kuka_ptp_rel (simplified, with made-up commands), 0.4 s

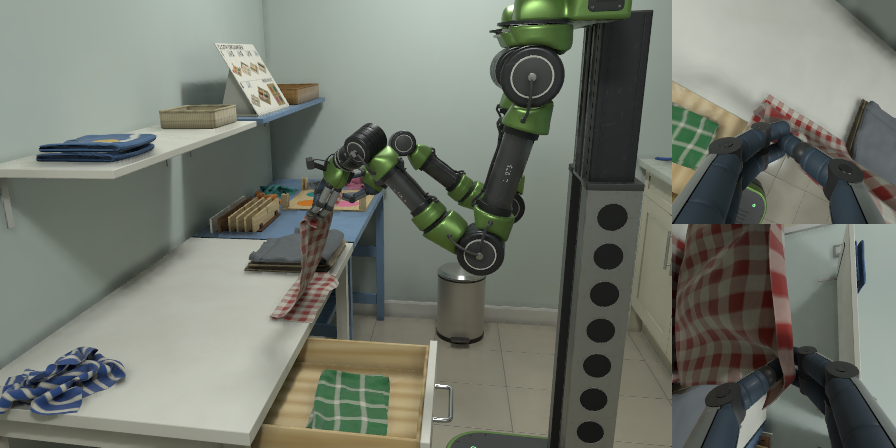R joints -6 -4 132 11 -94 -16, 561 -99 1079, 87 43 -25, 22 11 97, 0, tips 0 -2 145, 12 3 147, -12 4 147. L joints -4 7 130 32 -85 125, 564 130 1082, 50 -1 -87, 40 -89 24, 0, tips 0 3 145, 12 -3 146, -12 -4 147. Torso joints 658. Base. Camera 210 1484 1451, 21 -94 -28, -98 -21 -3

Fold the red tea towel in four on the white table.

R: PTP_REL {A1 3.23, A2 3.66, A3 6.17, A4 6.48, A5 -5.66, A6 -1.84}
L: PTP_REL {A1 -0.43, A2 3.47, A3 7.81, A4 -0.87, A5 -4.52, A6 2.16}
